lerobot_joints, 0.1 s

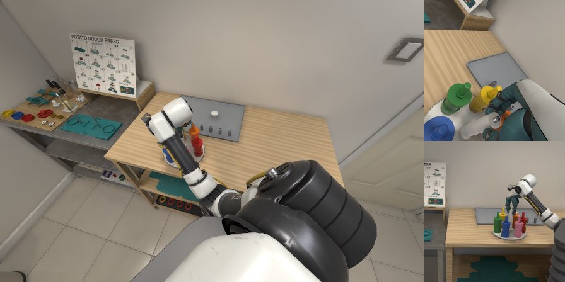R joints 20 1 112 -18 -99 25, 482 -290 140, 0 1 -100, 83 -55 0, 18, tips 14 27 124, 24 60 126, 6 60 125, -10 42 56, -22 42 51. Torso joints 400. Base. Head -44 50. Camera 52 -58 648, 45 -45 -77, -70 -72 1
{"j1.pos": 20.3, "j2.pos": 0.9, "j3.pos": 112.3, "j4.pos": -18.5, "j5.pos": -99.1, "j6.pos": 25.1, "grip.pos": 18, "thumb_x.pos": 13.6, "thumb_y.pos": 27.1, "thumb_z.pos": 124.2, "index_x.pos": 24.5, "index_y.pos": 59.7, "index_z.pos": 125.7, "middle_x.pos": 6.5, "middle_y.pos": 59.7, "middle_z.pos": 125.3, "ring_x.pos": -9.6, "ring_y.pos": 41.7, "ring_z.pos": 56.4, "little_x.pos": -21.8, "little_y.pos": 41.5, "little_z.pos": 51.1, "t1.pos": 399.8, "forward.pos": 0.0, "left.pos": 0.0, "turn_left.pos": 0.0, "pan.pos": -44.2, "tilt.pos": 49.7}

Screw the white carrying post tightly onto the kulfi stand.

{"j1.pos": 24.8, "j2.pos": -6.3, "j3.pos": 102.3, "j4.pos": -39.1, "j5.pos": -102.8, "j6.pos": 44.8, "grip.pos": 3, "thumb_x.pos": 18.6, "thumb_y.pos": 37.1, "thumb_z.pos": 122.2, "index_x.pos": 22.8, "index_y.pos": 51.9, "index_z.pos": 123.0, "middle_x.pos": 6.2, "middle_y.pos": 54.2, "middle_z.pos": 123.1, "ring_x.pos": -10.6, "ring_y.pos": 43.7, "ring_z.pos": 55.4, "little_x.pos": -21.5, "little_y.pos": 41.7, "little_z.pos": 50.7, "t1.pos": 399.8, "forward.pos": 0.1, "left.pos": 0.2, "turn_left.pos": 0.0, "pan.pos": -44.1, "tilt.pos": 49.7}
